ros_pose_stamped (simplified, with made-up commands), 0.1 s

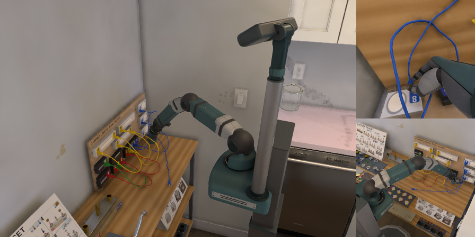R 731 -361 901, 70 -64 -33, -5 41 -91, 2, tips 17 32 124, 18 54 126, 6 45 62. Camera -151 1131 1940, 36 -81 -47, -91 -41 0
pose: {position: {x: 0.7306, y: -0.3607, z: 0.9015}, orientation: {x: -0.221, y: 0.784, z: -0.493, w: 0.305}}
gripper: {position: 0.0022}
thumb: {thumb_x: 0.0173, thumb_y: 0.0324, thumb_z: 0.1241}
index: {index_x: 0.0180, index_y: 0.0544, index_z: 0.1258}
middle: {middle_x: 0.0064, middle_y: 0.0447, middle_z: 0.0624}

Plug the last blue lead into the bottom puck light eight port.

pose: {position: {x: 0.7364, y: -0.3619, z: 0.9014}, orientation: {x: -0.220, y: 0.783, z: -0.494, w: 0.306}}
gripper: {position: 0.0000}
thumb: {thumb_x: 0.0182, thumb_y: 0.0494, thumb_z: 0.1182}
index: {index_x: 0.0195, index_y: 0.0359, index_z: 0.1177}
middle: {middle_x: 0.0064, middle_y: 0.0448, middle_z: 0.0623}
